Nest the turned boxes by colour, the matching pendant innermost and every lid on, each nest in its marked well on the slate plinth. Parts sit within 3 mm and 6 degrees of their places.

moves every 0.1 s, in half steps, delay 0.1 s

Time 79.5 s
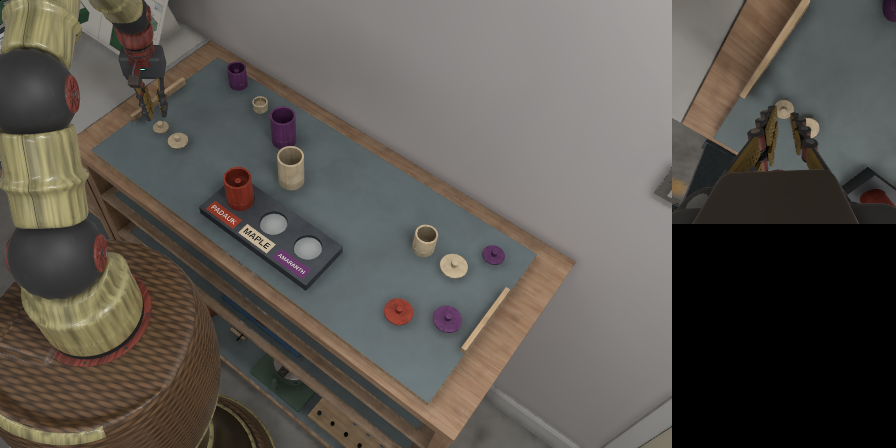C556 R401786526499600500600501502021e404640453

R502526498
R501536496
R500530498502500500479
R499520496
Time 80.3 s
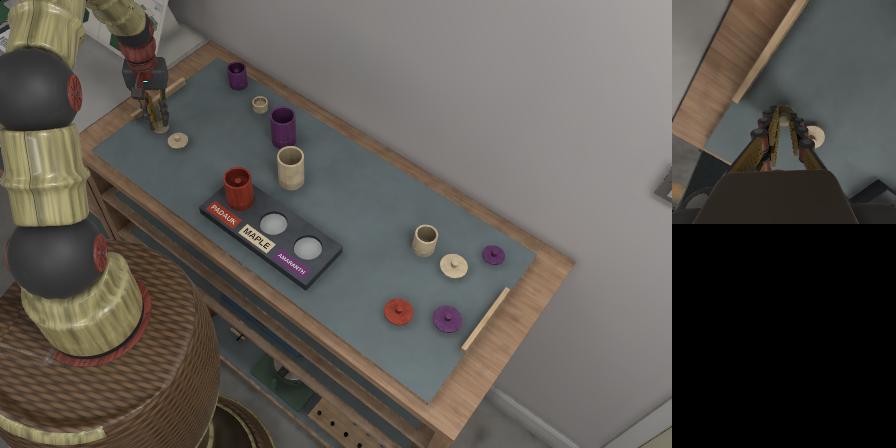C556 R401794526500600501600500502013e404645456

hold
hold
hold
R504484497
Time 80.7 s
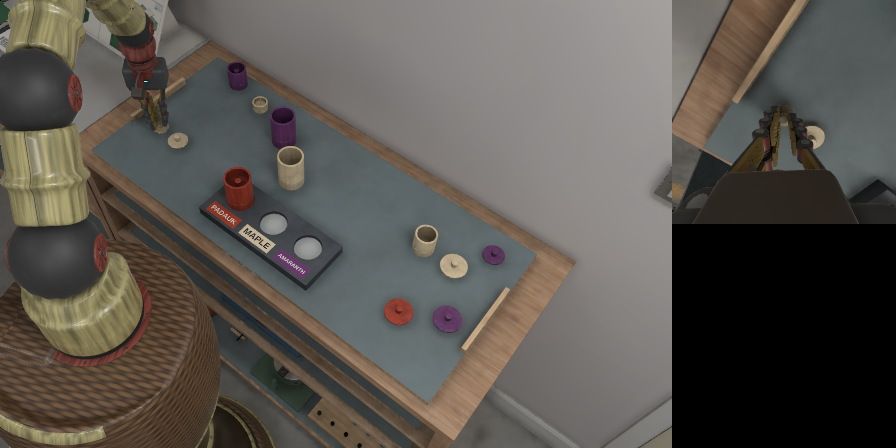C556 R401794526500600501600500502011e404645456

R510474500
R528466507
R549466511
R574464523
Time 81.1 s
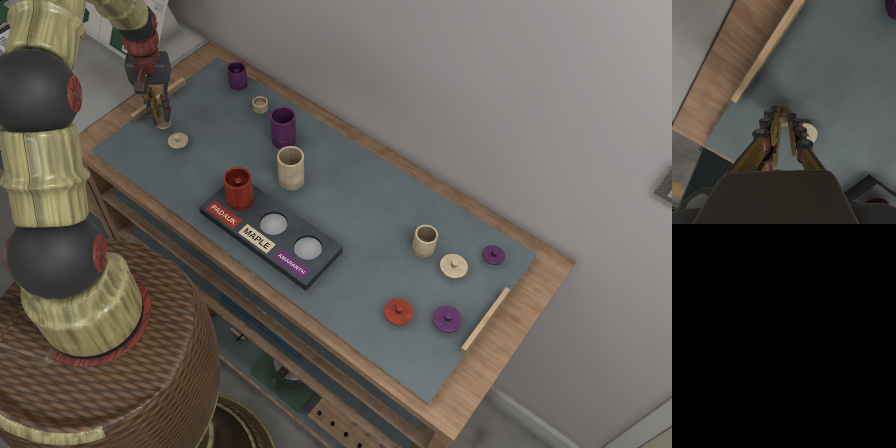C556 R408788528499600501600500502011e407642455

R591466527
R602470531
R606474531500500498500
R606474533
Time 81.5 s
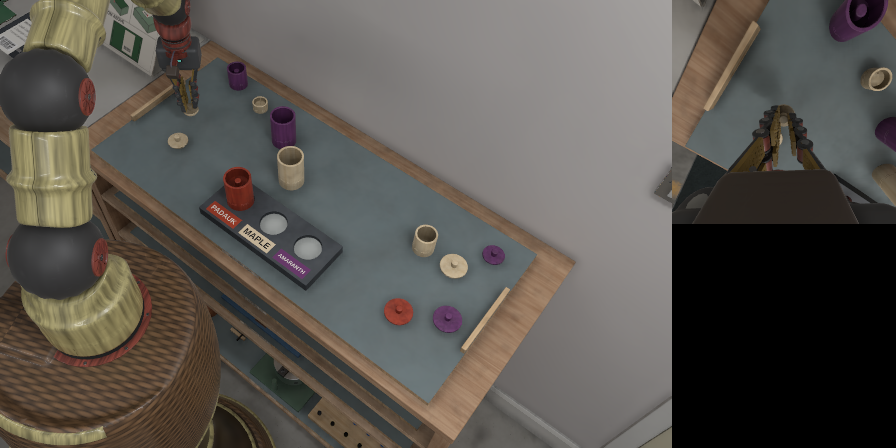C556 R426783534499600501600501502011e418642456

R604478531
R604480531
R601484529
R590488525
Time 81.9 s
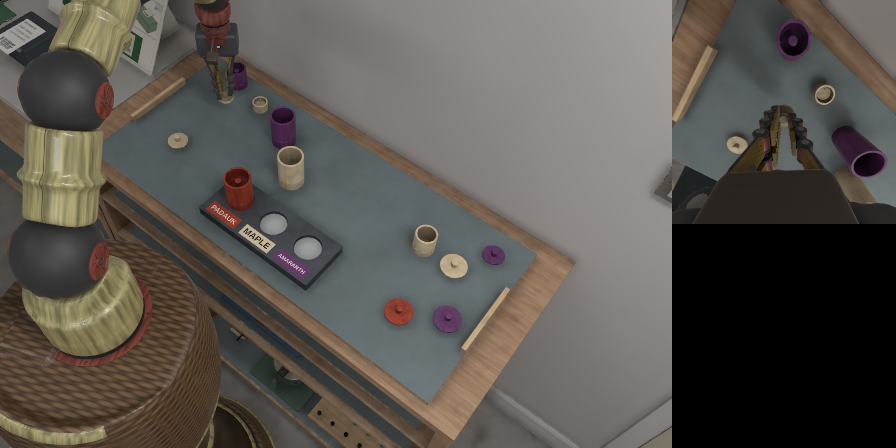C556 R448780541500600500600500502011e429647458

R575494520
R558500515
R543504512
R528504507
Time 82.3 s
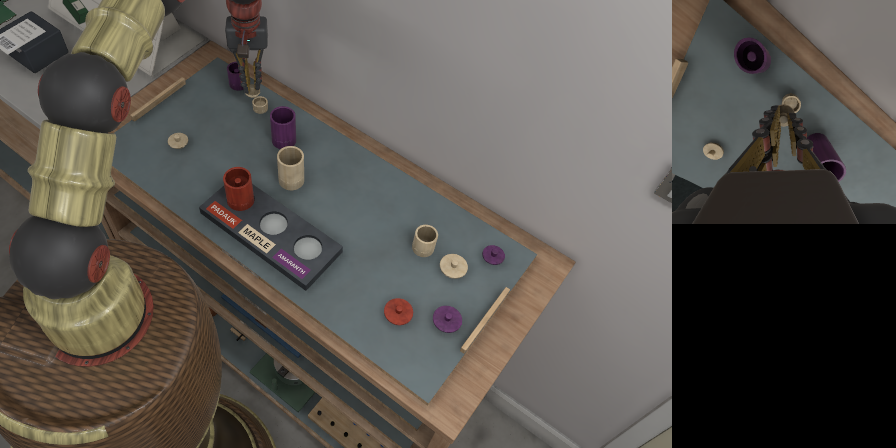C556 R461780545500600500600500502011e435652460

R515504501
R506502499
hold
hold
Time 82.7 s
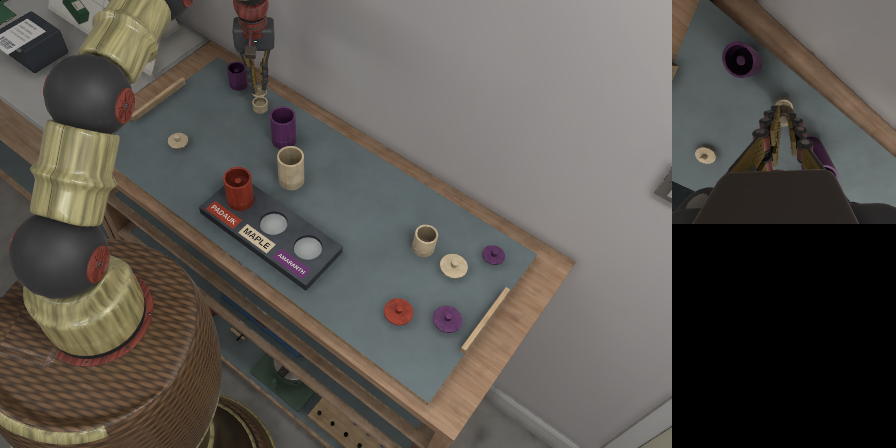C556 R463781546500600501600500502011e437653460

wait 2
R499508496
R499520496
R499528496
R502524498
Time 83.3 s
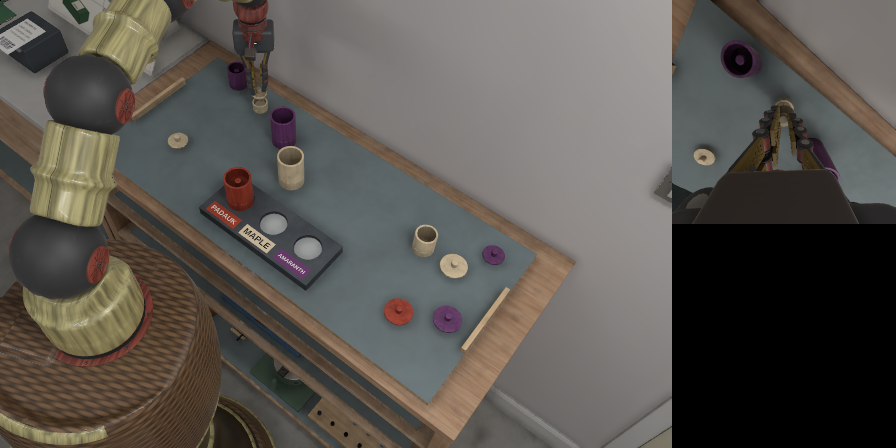C556 R462784545500600500600500502011e437656461

R501516496
R501510496
R501508496
R501510496
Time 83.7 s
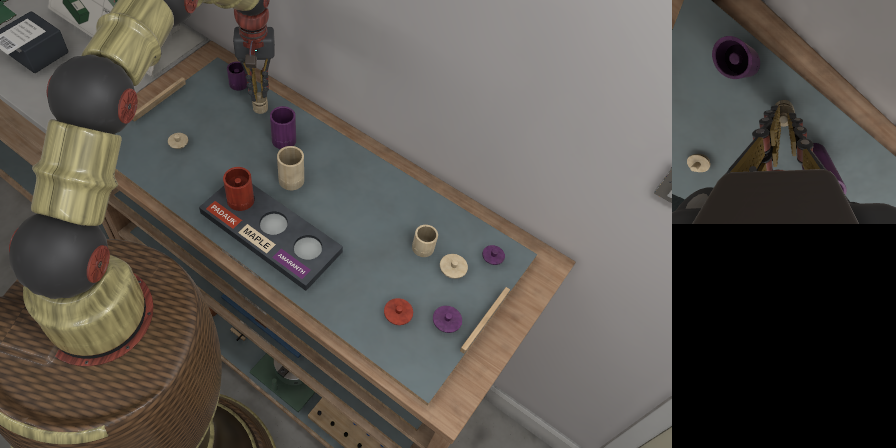C556 R462789545500600501600500502011e437658462

R501512496
R499512496
hold
hold
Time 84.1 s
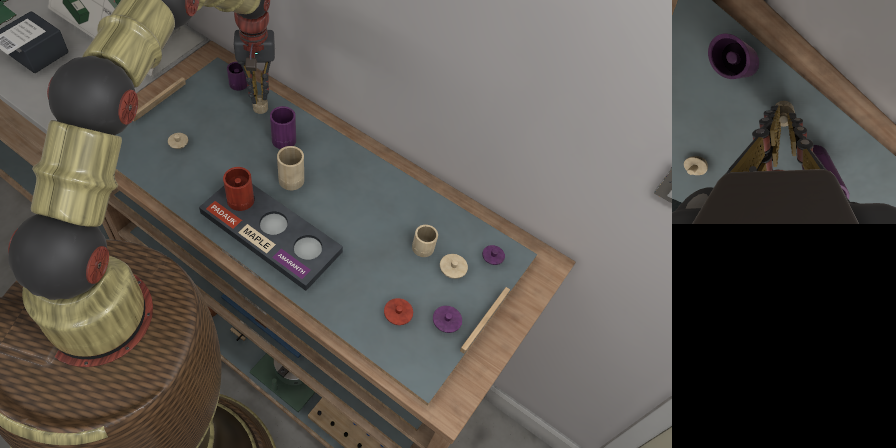C556 R462790545500600501600500502011e437659463

R501496496
R503480493
R511454484
R523426473
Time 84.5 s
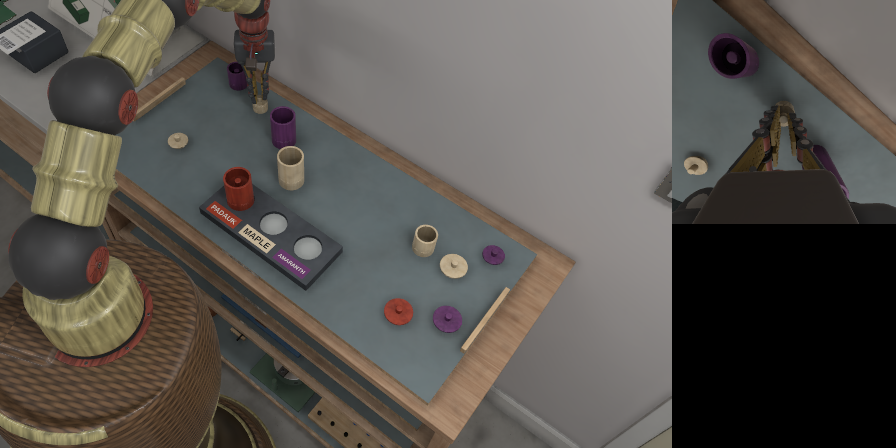C556 R463787545500600501600500502011e437656461

R535410459
R544408451
R547416450
R547430450
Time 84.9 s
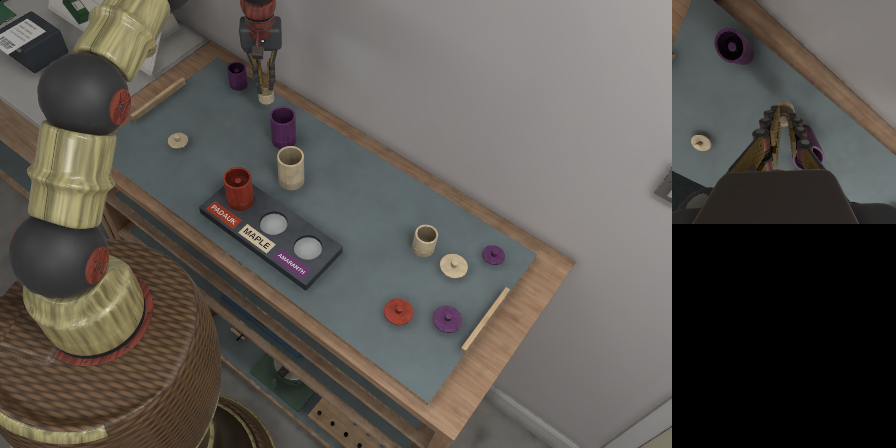C556 R470771537500600502600500502011e440641452

R551452445498502500500
R555472438
R565488426
R574492421
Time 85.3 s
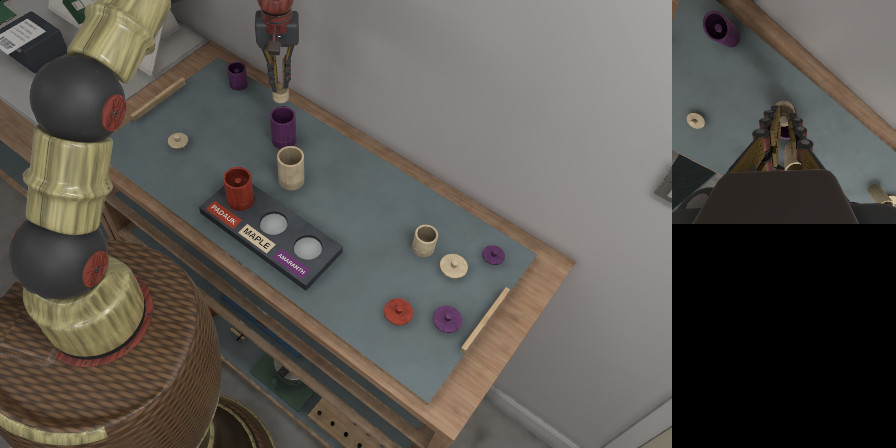C556 R480763525500600501600500501011e445633444

R578494416498502500500
R577496414
R575498414
R576498416
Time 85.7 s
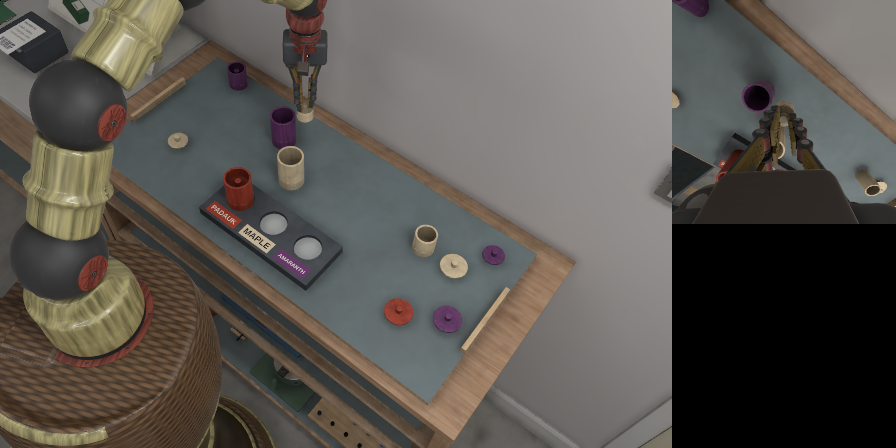C556 R499762506499600501600501501011e453629435

R574498417
R574498417500502498500
R574500417
R574500417
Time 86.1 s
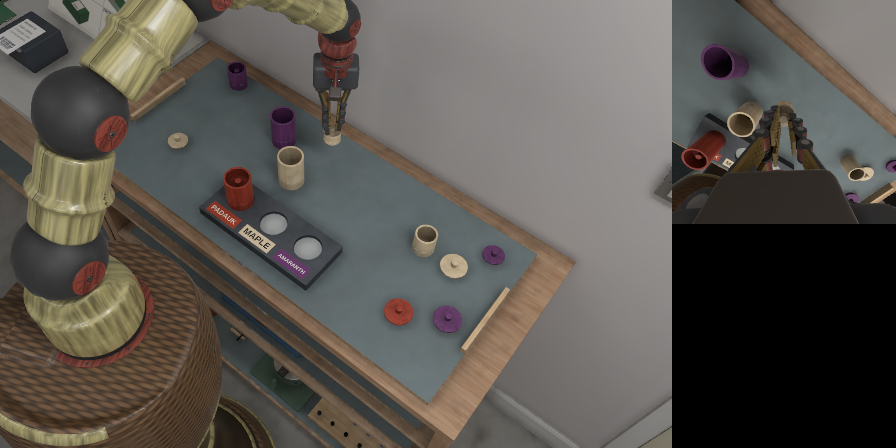C556 R512763491500600501600500500011e461627426

R574500417
R574500417498502500500
R574500417
R574500417500502498500
